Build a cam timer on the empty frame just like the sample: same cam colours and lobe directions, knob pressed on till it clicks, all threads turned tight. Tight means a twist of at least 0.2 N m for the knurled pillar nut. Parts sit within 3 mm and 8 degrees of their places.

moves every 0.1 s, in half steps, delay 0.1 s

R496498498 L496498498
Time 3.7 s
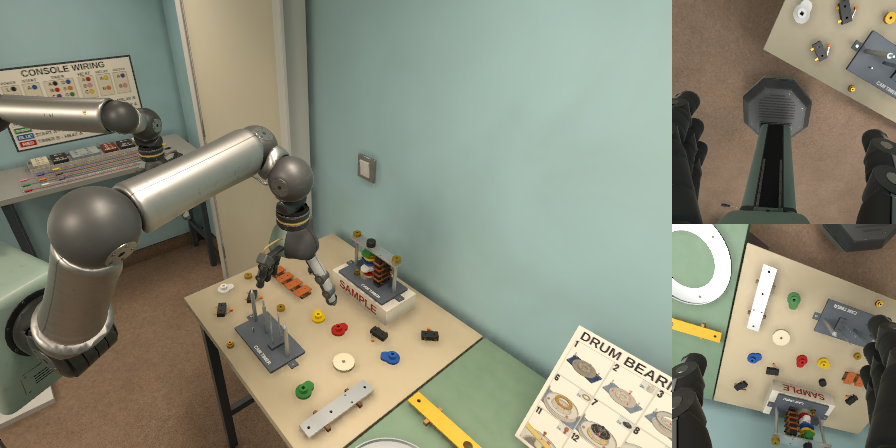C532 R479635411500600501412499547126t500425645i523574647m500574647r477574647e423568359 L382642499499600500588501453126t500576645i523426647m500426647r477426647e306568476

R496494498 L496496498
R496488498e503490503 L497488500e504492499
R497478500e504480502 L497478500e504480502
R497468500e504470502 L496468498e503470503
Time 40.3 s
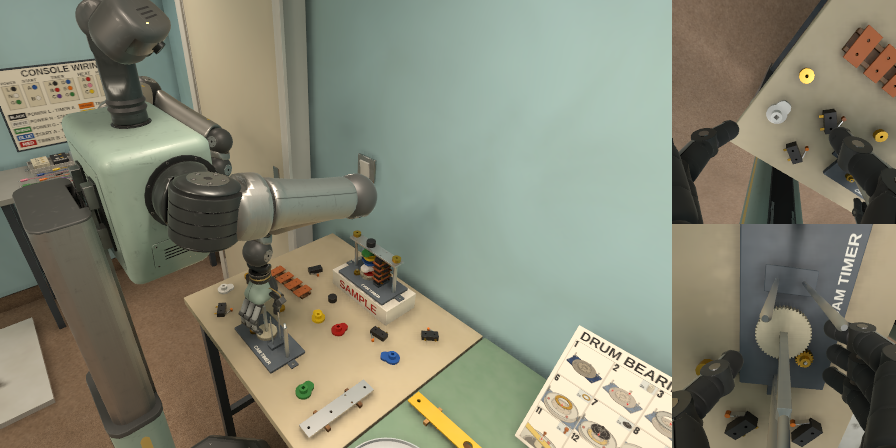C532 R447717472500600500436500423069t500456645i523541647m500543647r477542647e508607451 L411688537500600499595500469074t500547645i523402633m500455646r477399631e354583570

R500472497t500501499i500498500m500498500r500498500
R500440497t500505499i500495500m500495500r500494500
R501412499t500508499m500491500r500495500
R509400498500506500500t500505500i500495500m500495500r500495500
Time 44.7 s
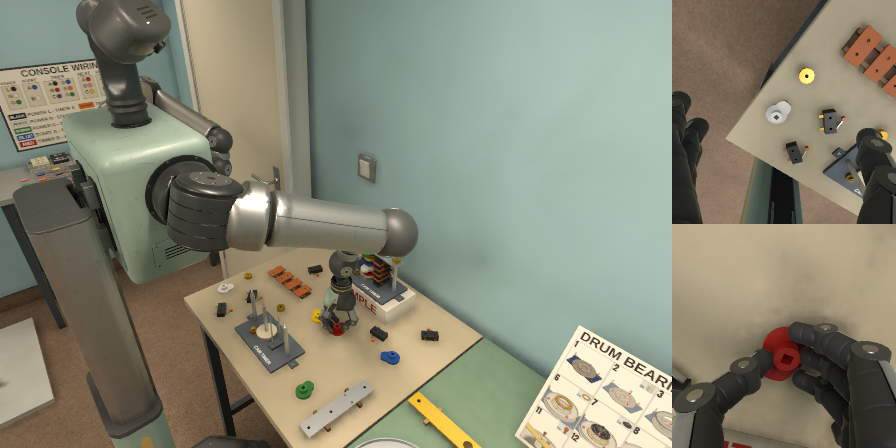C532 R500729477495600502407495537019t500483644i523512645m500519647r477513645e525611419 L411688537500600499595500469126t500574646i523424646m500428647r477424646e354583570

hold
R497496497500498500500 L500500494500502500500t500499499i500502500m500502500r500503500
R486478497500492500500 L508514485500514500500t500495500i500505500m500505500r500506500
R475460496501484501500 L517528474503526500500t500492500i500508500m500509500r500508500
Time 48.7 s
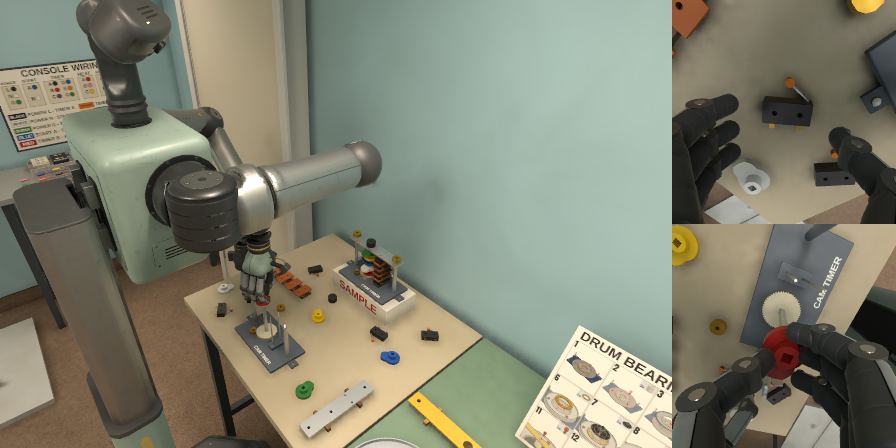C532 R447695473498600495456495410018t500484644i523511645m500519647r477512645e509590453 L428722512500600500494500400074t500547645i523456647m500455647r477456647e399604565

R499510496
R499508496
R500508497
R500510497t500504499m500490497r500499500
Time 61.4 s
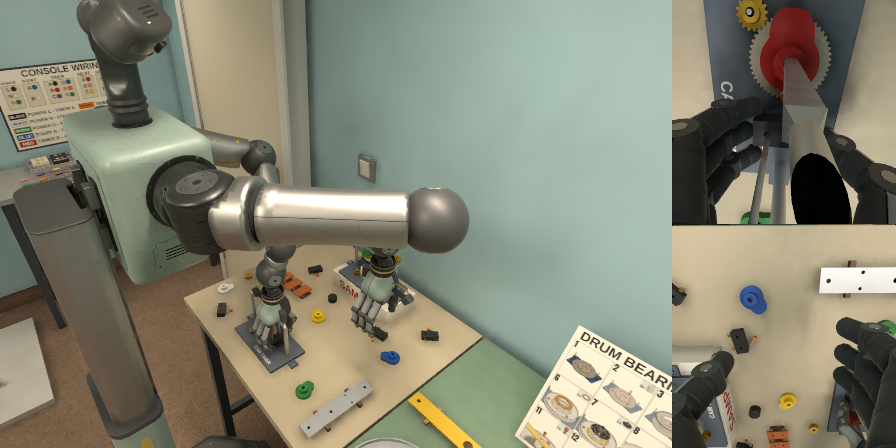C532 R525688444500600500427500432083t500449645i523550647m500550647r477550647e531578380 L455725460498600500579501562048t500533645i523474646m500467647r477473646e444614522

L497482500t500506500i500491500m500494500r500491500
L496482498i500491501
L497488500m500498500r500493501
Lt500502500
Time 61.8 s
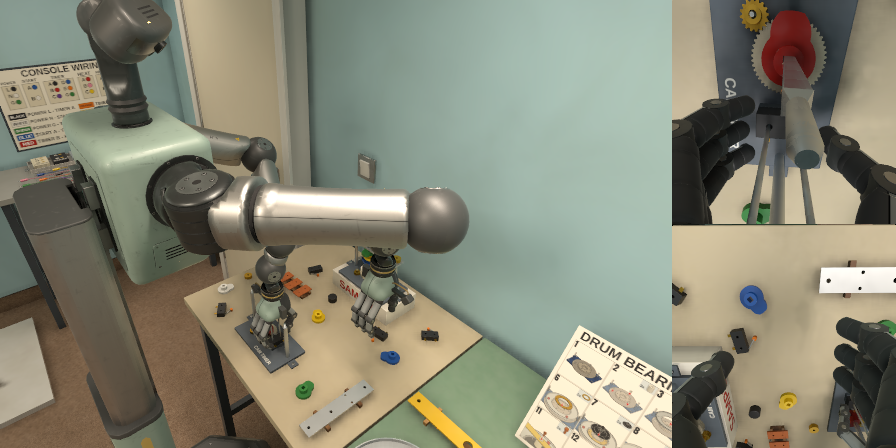C532 R525688444500600500427500432083t500449645i523550647m500550647r477550647e531578380 L455721460498600500579501562058t500538645i523465646m500462647r477466646e444612523

Lr500498500
Li500499500
R494498505 L497494500t500498500i500502500m500502500r500502500
R484504521 L497474500t500495500i500504500m500505499r500505500
R469514540 L497448500t500497500i500502500m500502499r500502500
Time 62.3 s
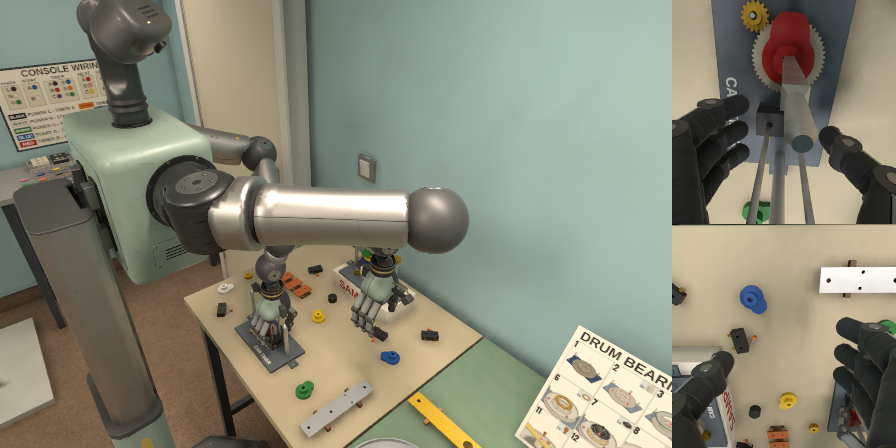C532 R525688444500600500427500432083t500449645i523550647m500550647r477550647e532579382 L455720460498600500579501562057t500538645i523464647m500463647r477464647e444611523

R454522562 L497422500t500499500i500501500m500501500r500501500
R441528578 L496406501t500499500i500501500m500501500r500501500e512434516
R435532586499500499500 L485414516500496500500t500496500i500503500m500502500r500503500e509420519
R431534590 L470436533500492500500t500498500i500502500m500501500r500501500e496428531
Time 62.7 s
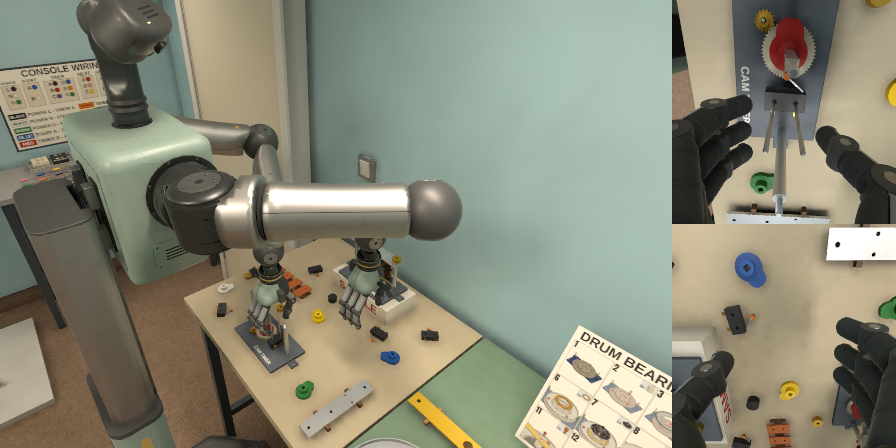C532 R514694459500600500427500432083t500449645i523550647m500550647r477550647e532584402 L455703460499600500579501562052t500536645i523466647m500466647r477466647e446598527

R429534595500500500500 L448476556499486501500t500498500m500501500r500501500
R428536596 L430514578499482501500m500501500
R429536595499500501500e460536610 L423532590499476501500e420530596
R431536593e452534607 L421534591499474501500m500501500
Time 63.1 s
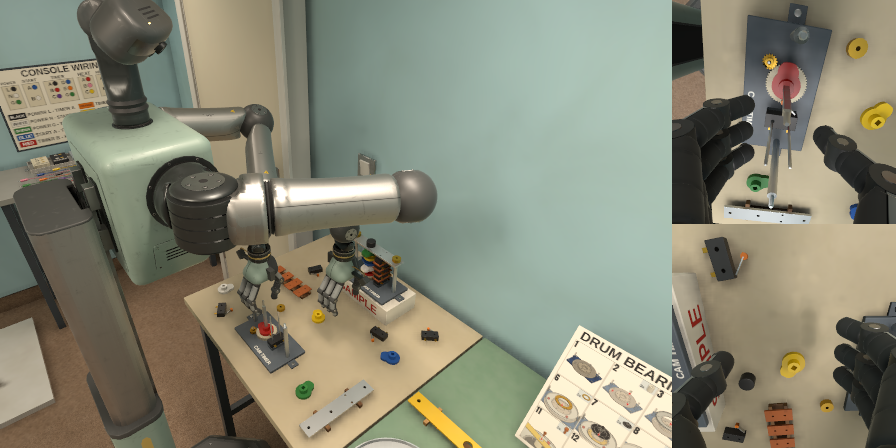C532 R499702479499600499427499432083t500449645i523550647m500550647r477550647e526592427 L444700474498600499571502571049t500534645i523468647m500467647r477468647e435596543

R431536593e443538601 L421534589499472501500
R430538592e437538594 L421532586499470501500
R433536589 L423532587499472501500
R434536588500500500500 L423532587497472500500
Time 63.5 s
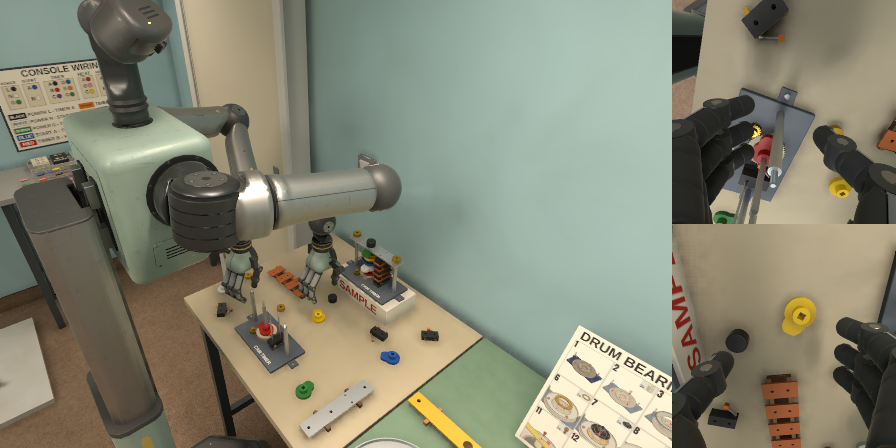C532 R484711500498600498427498432083t500449645i523550647m500550647r477550647e512600448 L427707494497600497553504584048t500533645i523468647m500467647r477468647e410600561

R440532580 L423532587497472500500
R449528566 L426530582500476500500e345500542
R467530544 L435526574500480500500e342512520
R482530522 L444524563500484500500e351518504
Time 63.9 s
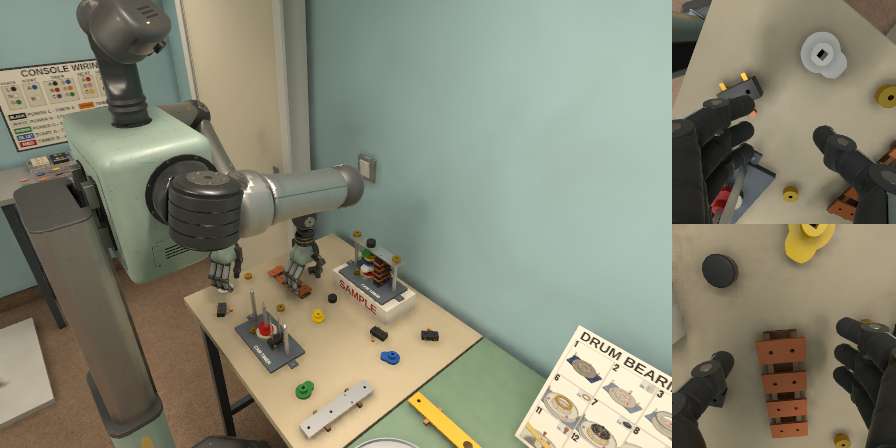C532 R471718517498600497427497432083t500449645i523550647m500550647r477550647e496607461 L411715513498600495536505593048t500533645i523468647m500468647r477468647e375601570

R495518507 L461524544500490500500e403514494
L481524523500496500500
L493514510
hold
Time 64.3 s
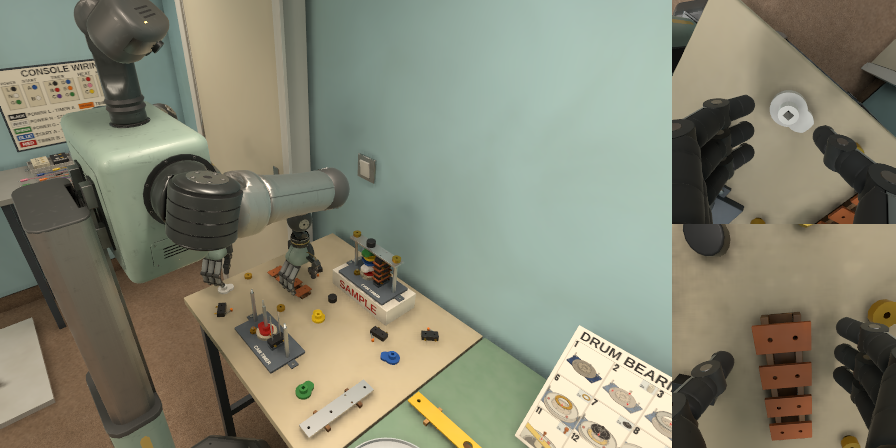C532 R470721519498600498427497432083t500449645i523550647m500550647r477550647e494609462 L403720522499600494530506595048t500533645i523468647m500468647r477468647e362603569

hold
hold
hold
hold
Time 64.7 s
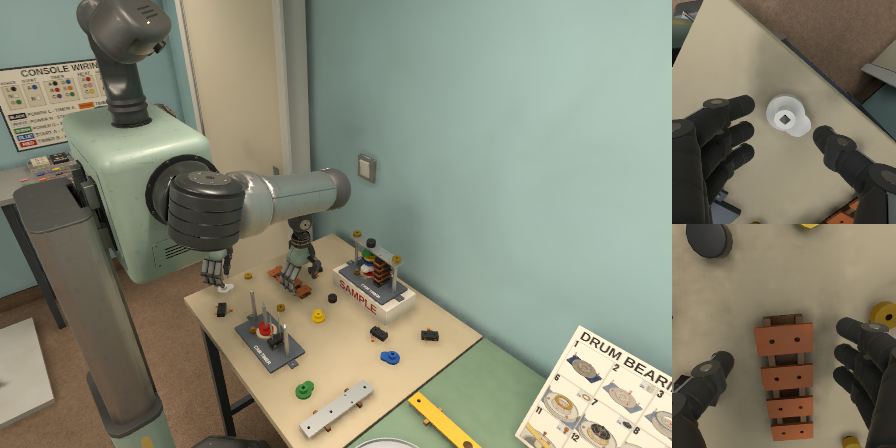C532 R470721519498600498427497432083t500449645i523550647m500550647r477550647e494609462 L403720522499600494530506595048t500533645i523468647m500468647r477468647e361603569

R500498494 L503498494
R502498493 L505498493
R503498494
hold
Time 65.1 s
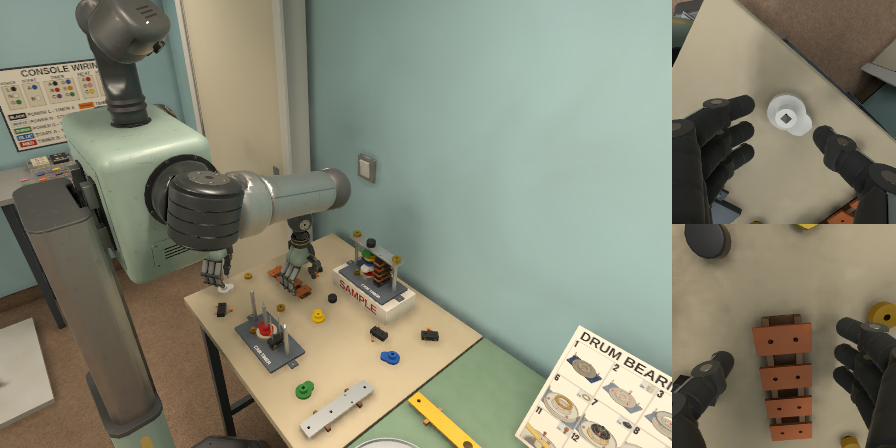C532 R470721519498600498427497432083t500449645i523550647m500550647r477550647e494609462 L404720521499600494530506595048t500533645i523468647m500468647r477468647e362603569

hold
R494522497t500503500i500499500r500499500
R494544497t500506500i500496500m500496500r500496500
R496542498t500509500i500492500m500493500r500493500
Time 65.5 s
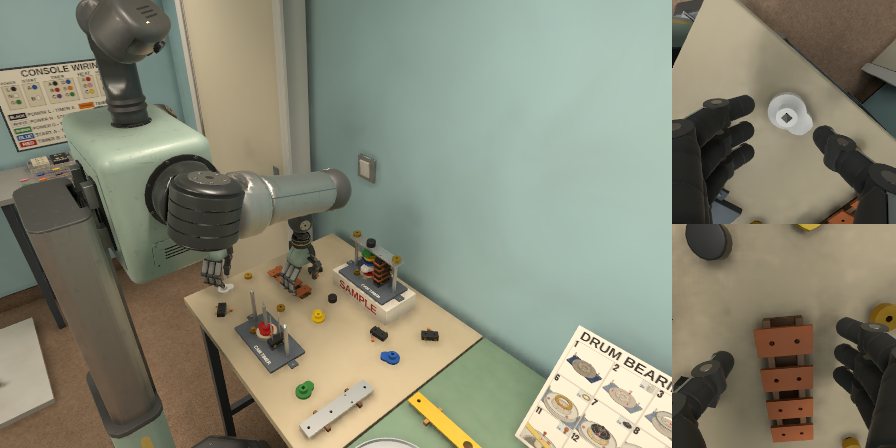C532 R470725519498600498427497432082t500450645i523549647m500550647r477550647e492612462 L404720521499600494530506595048t500533645i523468647m500468647r477468647e362603569

R499526499t500511500i500490500m500490500r500490500
R499512496i500489500m500489500r500489500
Ri500489500m500489500r500489500
Ri500495500m500495500r500495500
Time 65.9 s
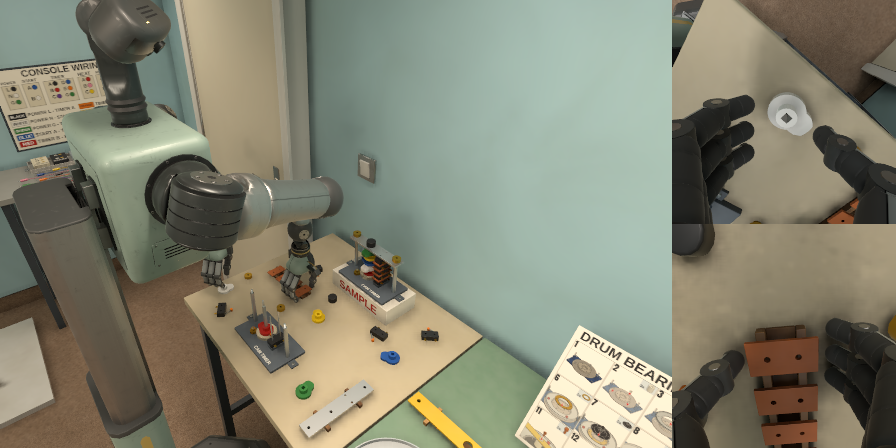C532 R470730519498600498427497432062t500459645i523538647m500539647r477539647e490614462 L404720521499600494530506595048t500533645i523468647m500468647r477468647e362603569

Rt500504500i500495500m500495500r500495500
Rt500505500
hold
Rt500503499m500498499
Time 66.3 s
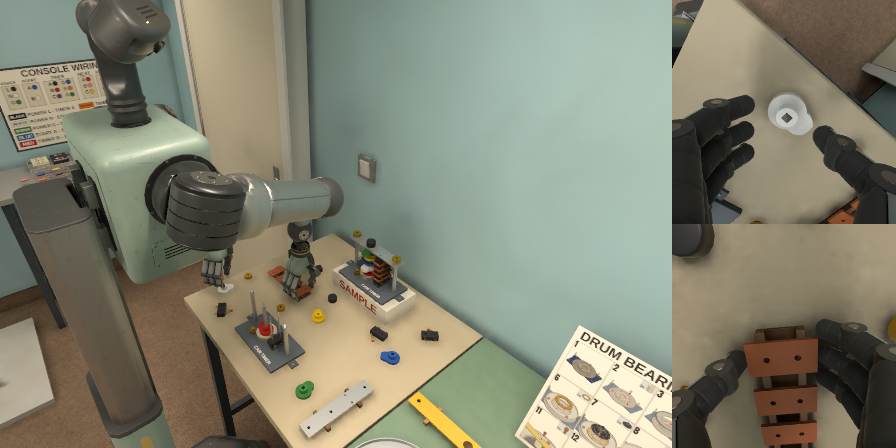C532 R470730519498600498427498432056t500461645i523533647m500534647r477533647e490614462 L404720521499600494530506595048t500533645i523468647m500468647r477468647e362603569

Rt500505499i500498499m500496499r500498499
hold
Rt500505499i500497499m500495499r500498499
Ri500498500m500494499
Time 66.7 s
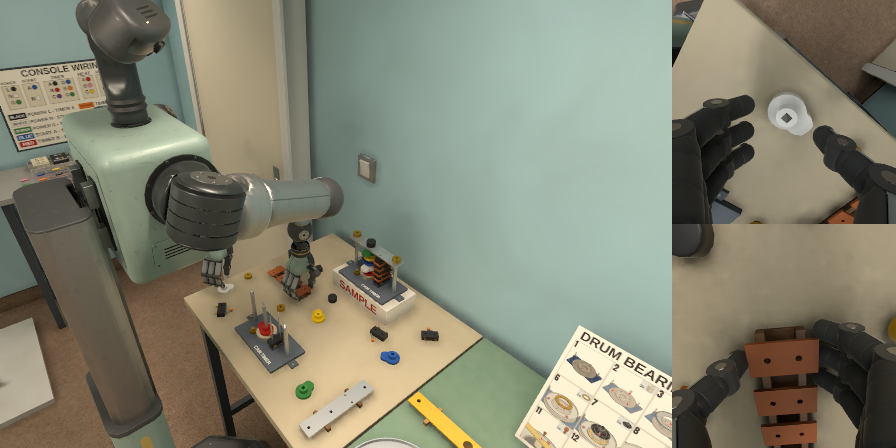C532 R470730519498600498427497432055t500462645i523531646m500535647r477531646e490614462 L404720521499600494530506595048t500533645i523468647m500468647r477468647e362603569

Rr500499500
R500494497
R500474497
R500450494
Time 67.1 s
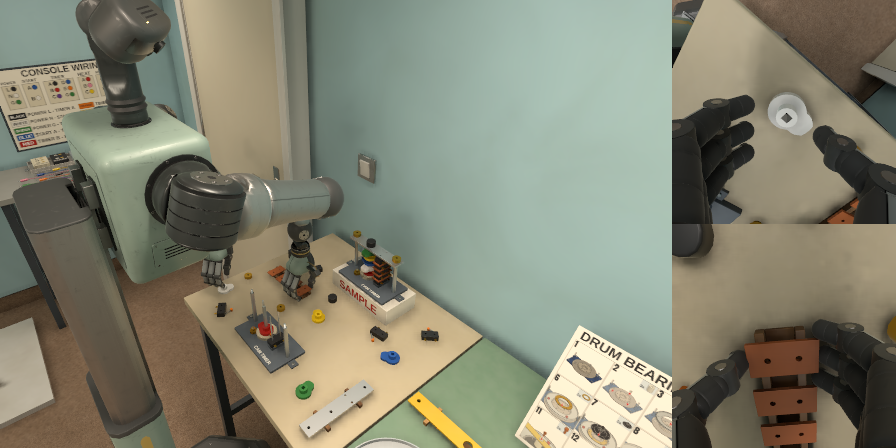C532 R470729519498600498427497432054t500463645i523531646m500534647r477530646e491613462 L404720521499600494530506595048t500533645i523468647m500468647r477468647e362603569

R496428487
R494414476499502501500
R492410464
R488418449499502501500
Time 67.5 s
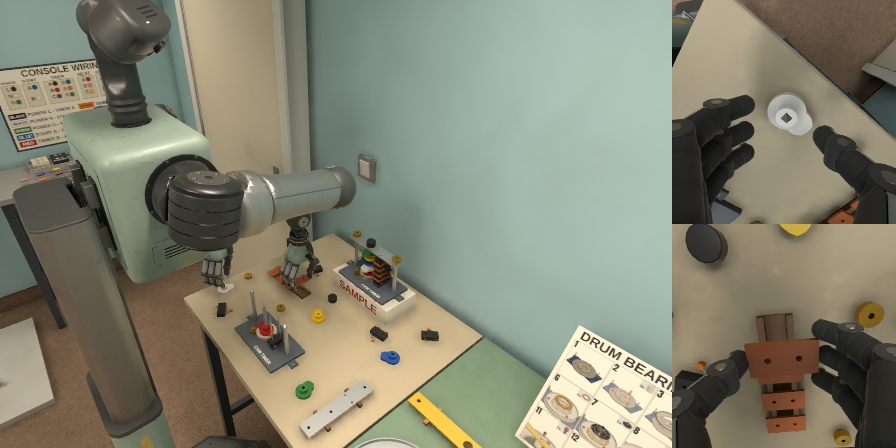C532 R469713516498600498426497433054t500463645i523531646m500534647r477530646e501603459 L404720521499600494530506595048t500533645i523468647m500468647r477468647e362603569

R484426433500502500500
R481440423500504500500
R478452414e540470463
R477462407499502501500e535466465
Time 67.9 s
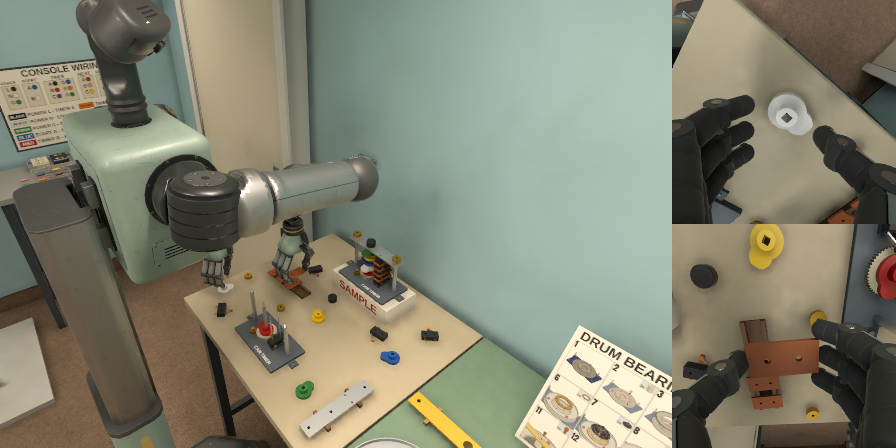C532 R465698501498600499425498434054t500463645i523531646m500534647r477530646e511595450 L404720521499600494530506595048t500533645i523468647m500468647r477468647e362603569

R476474403499504501500e530474467
R474484401e528494463
R476492403499502501500e521488473
R476496403499502501500e516480479
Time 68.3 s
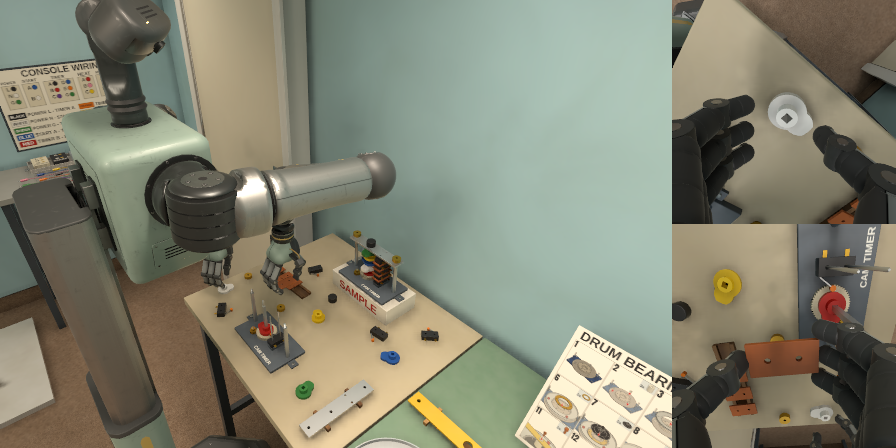C532 R460693480498600499423497436054t500463645i523531646m500534647r477530646e518591443 L404720521499600494530506595048t500533645i523468647m500468647r477468647e362603569

R478502408e515490481
R481510420499502501500
R488526449
R495534480
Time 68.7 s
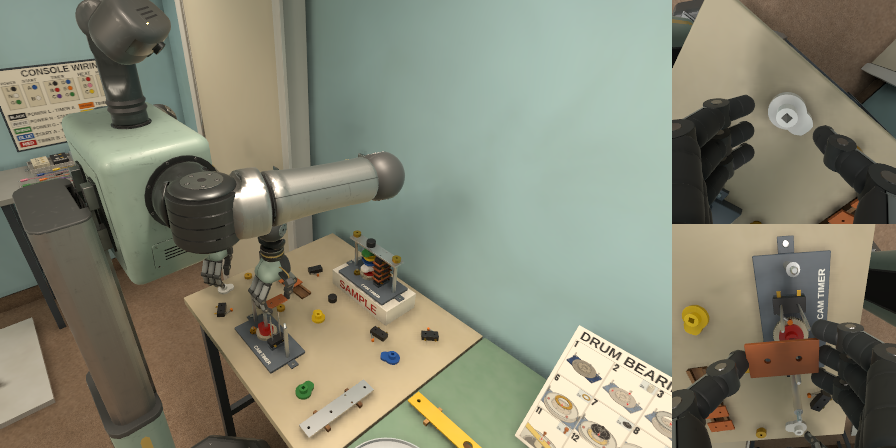C532 R456695462497600498422497437054t500463645i523531646m500534647r477530646e520593439 L404720521499600494530506595048t500533645i523468647m500468647r477468647e362604569

R499524496
R500508497
hold
hold
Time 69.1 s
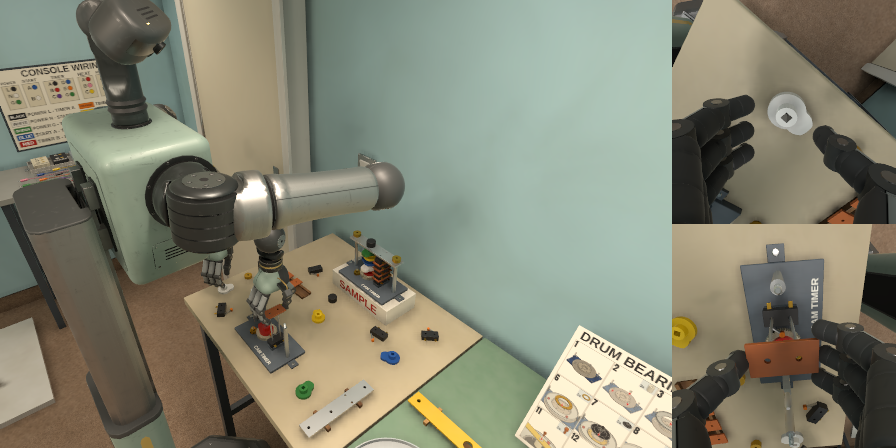C532 R456699462497600498422496437054t500463645i523531646m500534647r477530646e520595439 L404720521499600494530506595048t500533645i523468647m500468647r477468647e362604569

R499500496
R499502496
R497506497500500497500
R499508499
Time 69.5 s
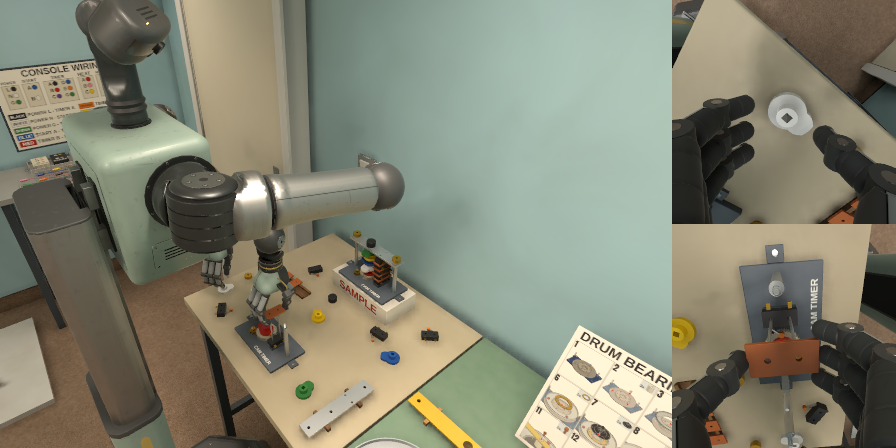C532 R456700461497600498422497437054t500463645i523531646m500534647r477530646e519596440 L404720521499600494530506595048t500533645i523468647m500468647r477468647e362604569

R499508499
R500510497
R500510497
hold
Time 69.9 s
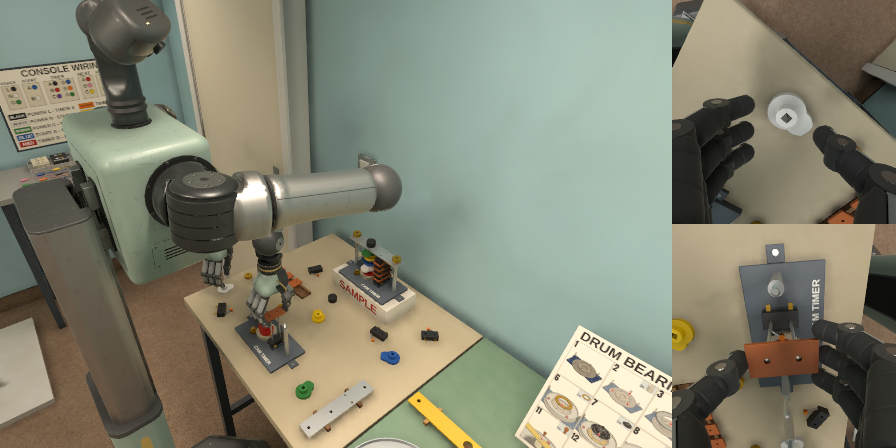C532 R456702462498600498422497437054t500463645i523531646m500534647r477530646e519598440 L404720521499600494530506595048t500533645i523468647m500468647r477468647e362604569

hold
hold
R500518497
R500540497501502501500
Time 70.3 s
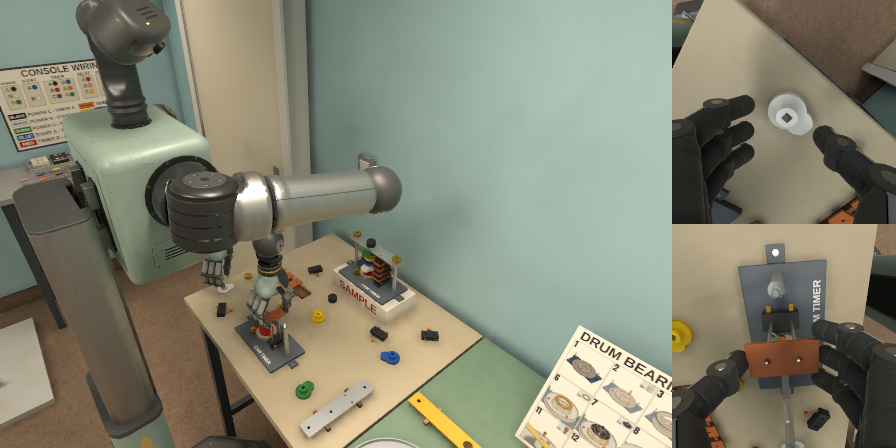C532 R456704462498600498422497437054t500463645i523531646m500534647r477530646e518599440 L404720521499600494530506595048t500533645i523468647m500468647r477468647e362604569

R502554496
R502560496
R500560497
R499556499e489532500
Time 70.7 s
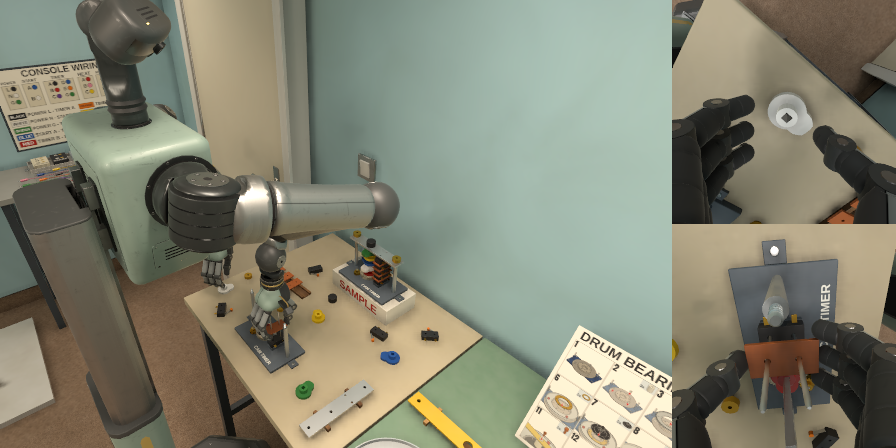C532 R456717461498600498422497438054t500463645i523531646m500534647r477530646e517608438 L404720521499600494530506595048t500533645i523468647m500468647r477468647e362604569

R500542497
R500526497
R500512497
hold
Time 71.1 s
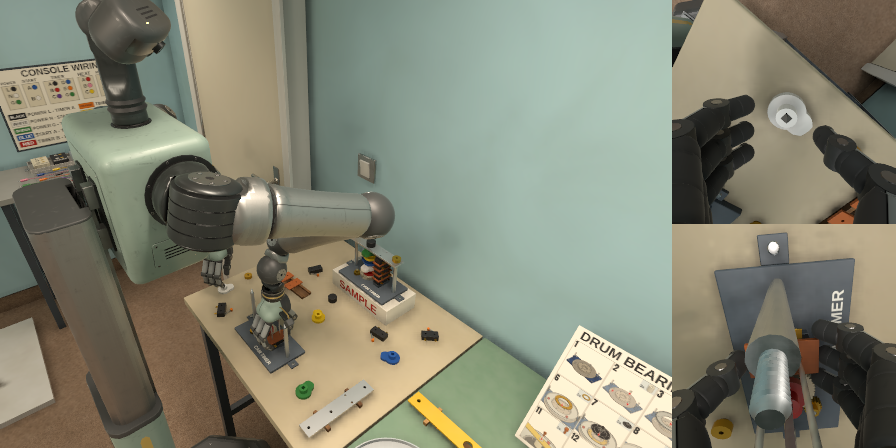C532 R456724462498600498422497438054t500463645i523531646m500534647r477530646e516612438 L404720521499600494530506595048t500533645i523468647m500468647r477468647e362603569

hold
Rt500504500i500499500m500496500 L502522496501498501500t500498500i500502500m500502500r500502500
R500496497t500501500m500499500 L503544494t500494500i500506500m500505500r500505500
R500494497t500499500i500501500m500501500 L503540497t500491500i500509500m500508500r500509500
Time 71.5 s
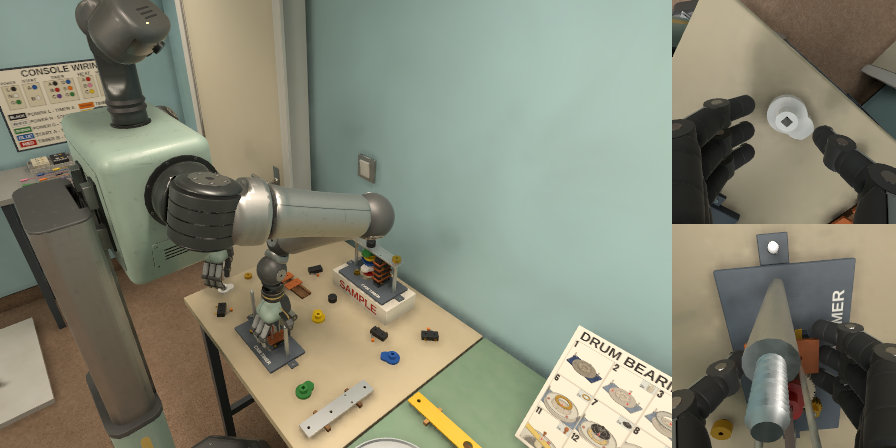C532 R456724462498600498422497438055t500462645i523531646m500535647r477530646e516612437 L404725521498600495529506595045t500532645i523470647m500469647r477469647e365607569

R500494497r500501500 L501526499t500489500i500511500m500511500r500511500
R497492497t500499500i500501500m500501500r500502500 L499512496t500488500i500512500m500512500r500512500
R497486497t500499500i500502500m500501500 Lt500492500i500506500m500511500r500511500
R500478497t500496500i500504500m500503500r500504500 Lt500499500i500506500m500501500r500506500
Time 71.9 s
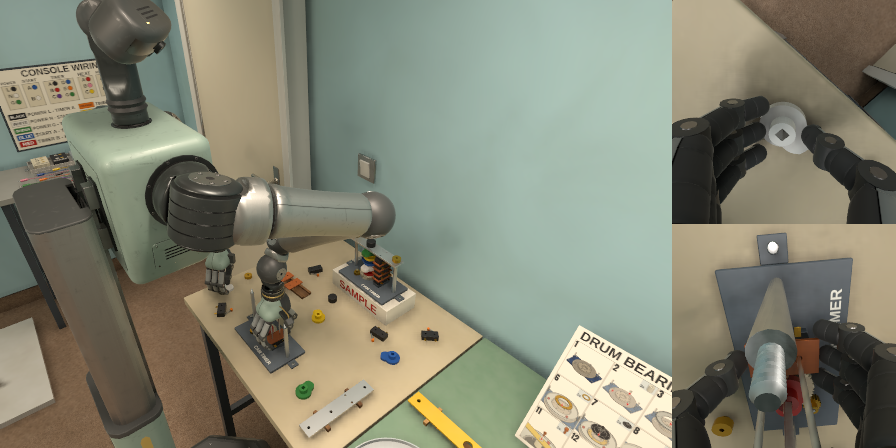C532 R456722462498600498422497438058t500461645i523532646m500536647r477531646e516611438 L404728521498600495529505596028t500524646i523482647m500478648r477482647e365609568

R501472499t500492500i500509500m500506500r500509500 Lt500496499i500501500m500503499r500500499
R500472497t500493500i500509500r500510500 L499502499t500493497i500502499m500504498r500500499
R500474497t500497500 Lt500489497i500503499m500506498r500501499
R500484497t500501500 Lt500489496i500504498m500507498r500503499
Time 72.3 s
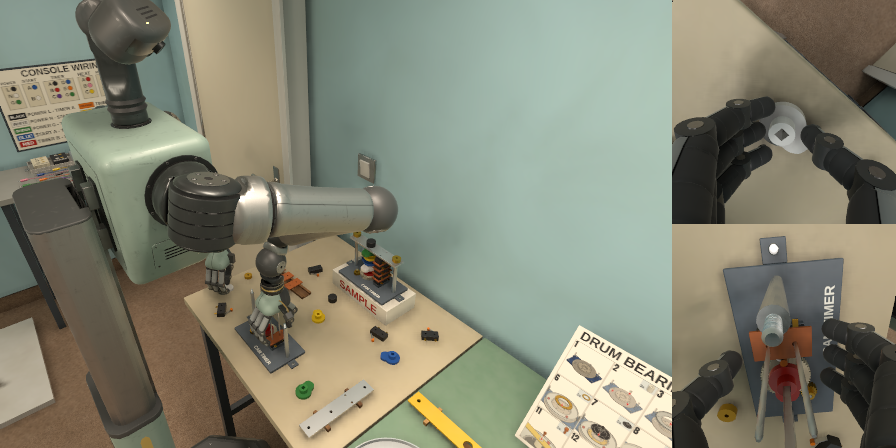C532 R456716461498600498422497438069t500455645i523541646m500541647r477540646e517607438 L404729521498600495529505596026t500521645i523485646m500478647r477484646e365609568

R500494497 Li500503499r500502499
hold
hold
R499472499t500497500i500504500m500503500r500503501 L502476496503510500500
R499444499 L500454494503520500500e489488502
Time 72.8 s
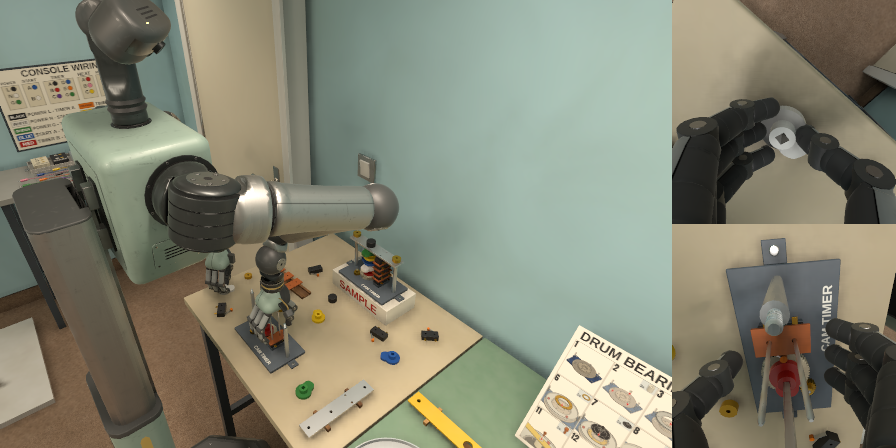C532 R456715461498600498422497438068t500456645i523542646m500542647r477542646e518605438 L404728521498600495530505595021t500517644i523487645m500479647r477486645e365608568

R500420497i500503500r500503500 L503446494500528500500t500495499i500501500m500505499r500501500e489484502
R499406496 L505450493500534500500t500497500
R499398499 L509452492501536501500t500499500i500499500
R507404499e509420498 L510454491501536501500t500501501i500499501m500504499r500499501
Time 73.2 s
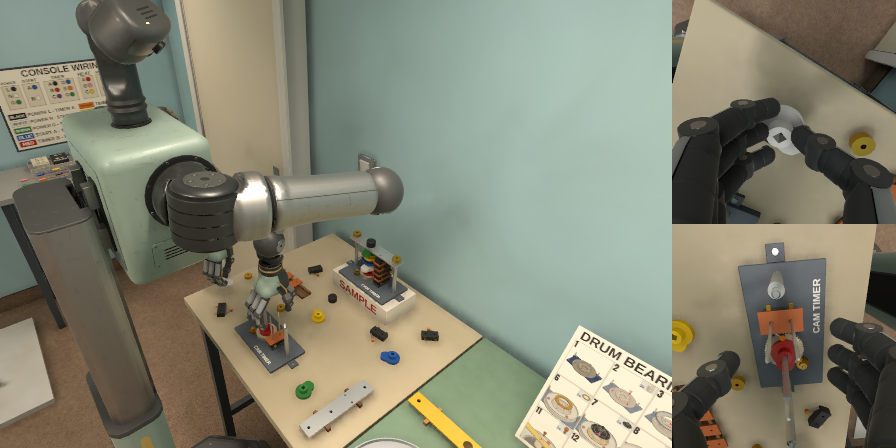C532 R456696462498600499422497438073t500454645i523545646m500544647r477545646e520592439 L405717520497600496551505586017t500515643i523488645m500480647r477487645e364604569

R540448499500504500500 L515458489501536501500
R575498502500510500500 L516462488500536500500t500499500
R595522503500516500500 L521464484500536500500t500498499
R602528501500518500500 L521466484501536501500t500497499m500503500r500501500
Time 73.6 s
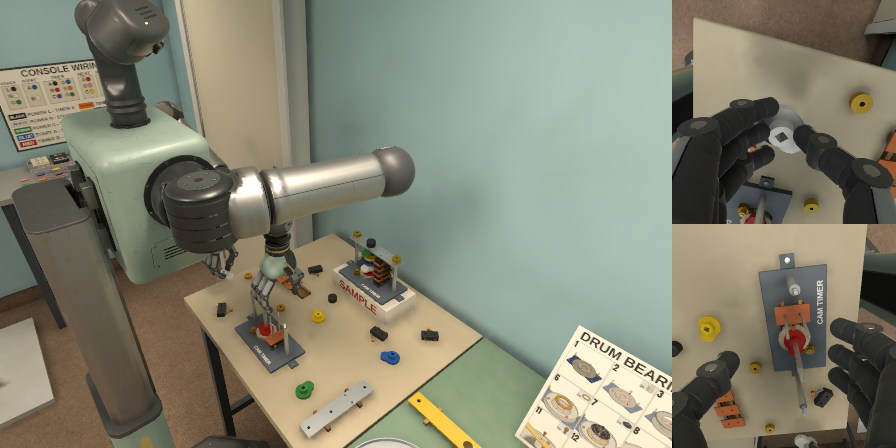C532 R467688463498600499419497442073t500453645i523545646m500544647r477545646e526585427 L408708519497600497572504569018t500517644i523487646m500481646r477486646e370600570

R600530503500518500500 L519470482501536501500
R600528506500520497500 L521472484500536500500
R596528507500522497500 L521474481500536500500i500501500e550484498
R597528506501522499500 L521476481501538501500m500504499e555484498
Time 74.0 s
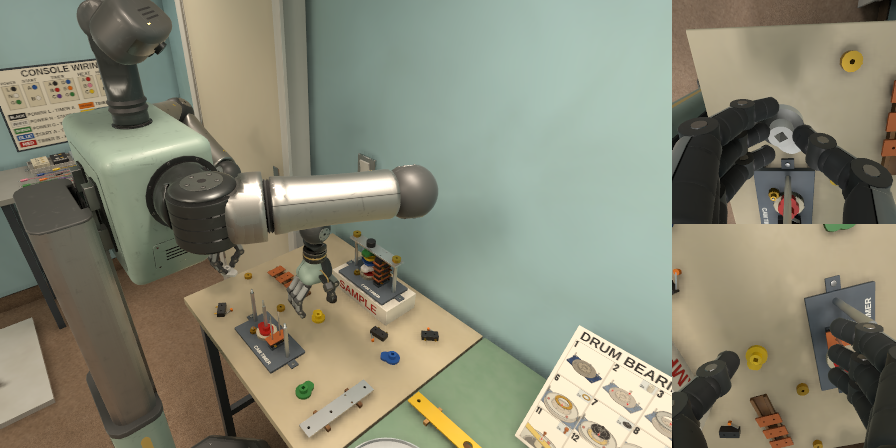C532 R489695464498600499411498455073t500453645i523545646m500544647r477545646e531587413 L413702515496600499589505546018t500516644i523487646m500481647r477487646e379598571

R599528504501522499500 L524478478501536501500e561480496
R600530503501524499500 L524480476500536500500e558478493
R599528504501524499500 L524482476500536500500e553486490
R599528504500524497500 L521482475500536500500
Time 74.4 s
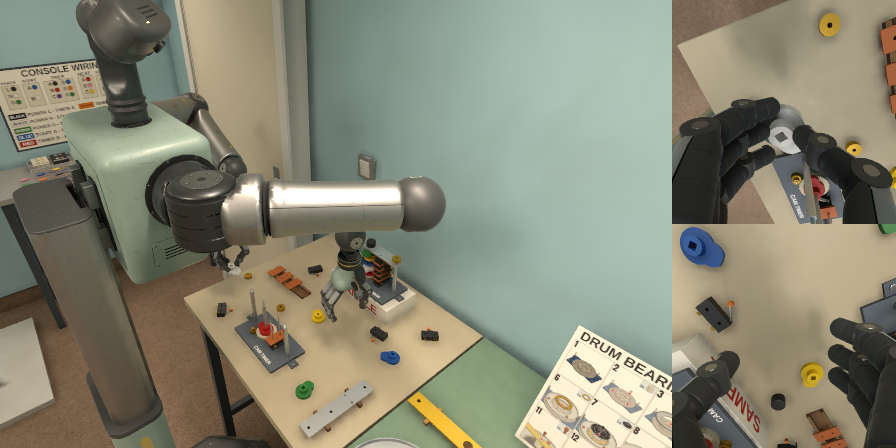C532 R511702465498600499404498471073t500453645i523545646m500544647r477545646e532589406 L418698511495600500598505520018t500516644i523488646m500481647r477487646e392594569

R596528507500524497500 L520482474500536500500
R596528507501522499500 L520486474500536500500
R597526508501520499500e496514520 L520488474500536500500
R597528506500520497500 L520488474500536500500
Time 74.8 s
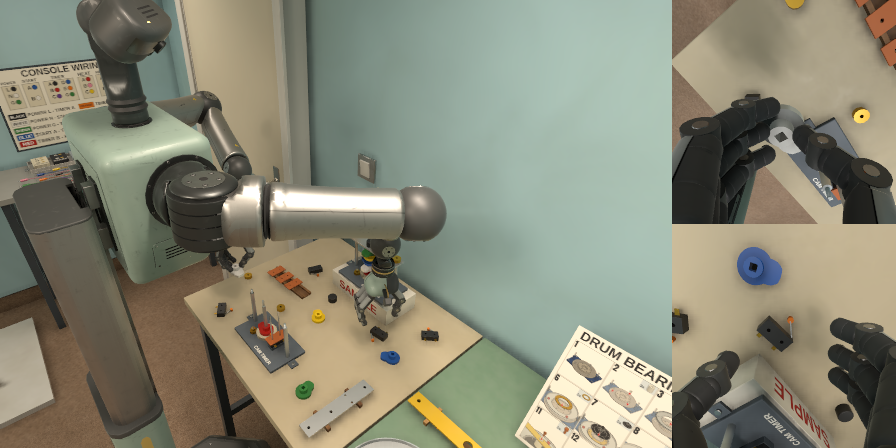C532 R534708467498600500401498488073t500453645i523545646m500544647r477545646e531592407 L423695506495600501600505492018t500516644i523488646m500481647r477487646e402593566

R599528507502520496500 L518488472500536500500e553478478
R596528504500518497500 L518488472500536500500
R592528505500516497500 L517490471500536500500
R580526505500514497500 L517492471500536500500
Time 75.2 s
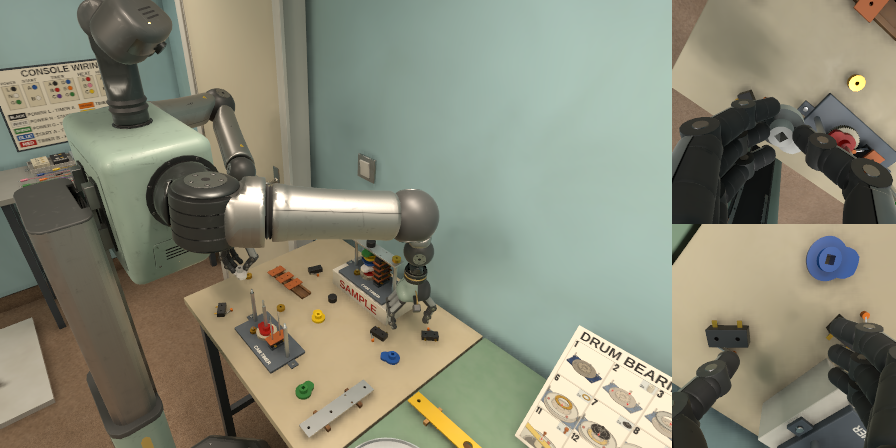C532 R556715468499600500400499502073t500453645i523545646m500544647r477545646e529599415 L427692500496600503594505465018t500516644i523488646m500481647r477487646e413590561

R558528504500510497500 L514492471500536500500e546480474
R532526503 L514492471500536500500e549468468
R513516499501502499500 L514494471500536500500e544474471
L514494471500536500500e534488472
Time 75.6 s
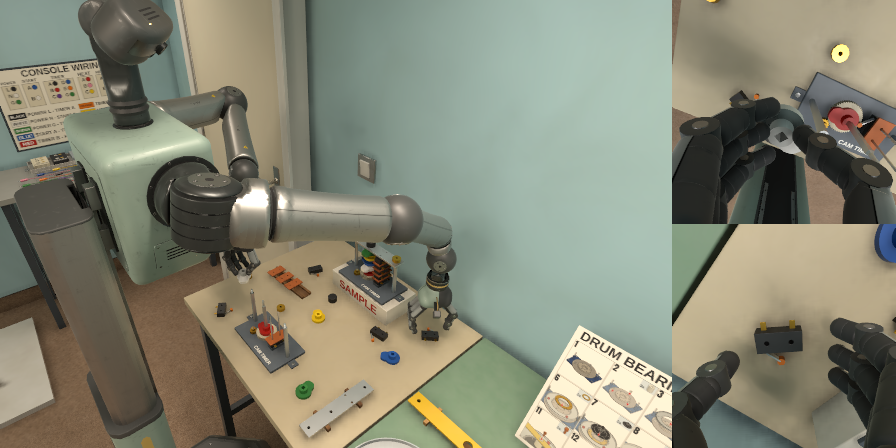C532 R567721469500600500400500508073t500453645i523545646m500544647r477545646e525605423 L431691494497600504580505440018t500516644i523488646m500481647r477487646e424585554

L513494469500536500500
L514494468499536499500
L514498471499536499500
L514498471501536499500
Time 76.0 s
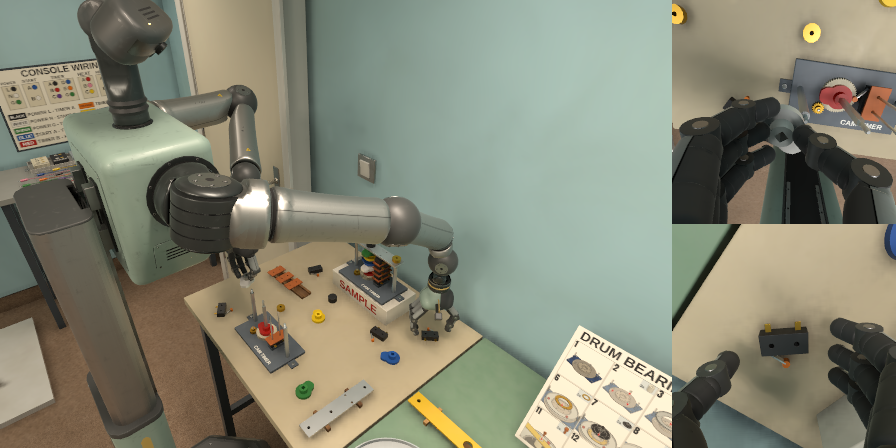C532 R567722469500600500400500509073t500453645i523545646m500544647r477545646e525605422 L435690487498600504561504421018t500516644i523488646m500481647r477487646e431585548

L515498470501536499500
L517498468500536500500
L518500467500536500500
L521502467500536500500
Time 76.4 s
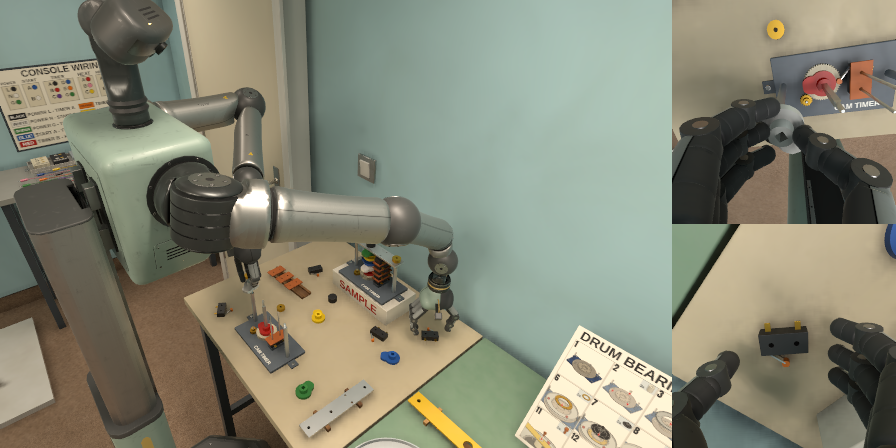C532 R567722469500600500400500509073t500453645i523545646m500544647r477545646e525605422 L439690481500600505537505407018t500516644i523488646m500481647r477487646e438585541

L523502466499536499500
L526504466499536499500
L524510467500532500500
L520514471500524500500
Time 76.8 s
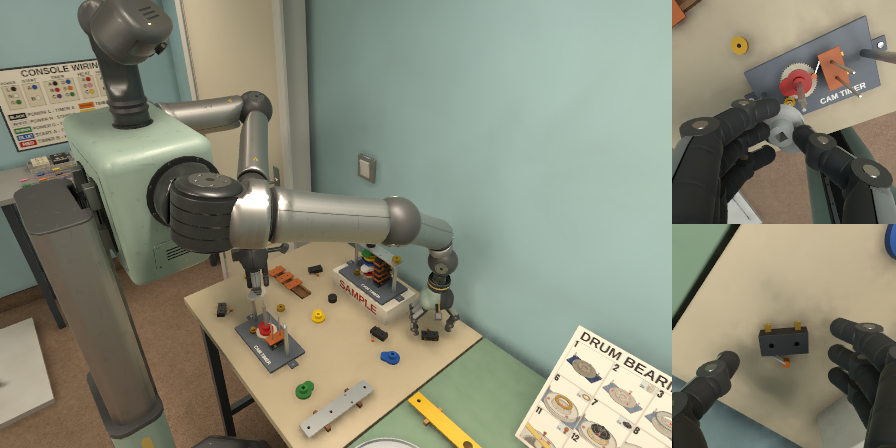C532 R567722469500600500400500509073t500453645i523545646m500544647r477545646e525605422 L445691473501600504510504401018t500516644i523488646m500481647r477487646e443586534

L511510482500514497500
hold
L496500501500500500500
hold
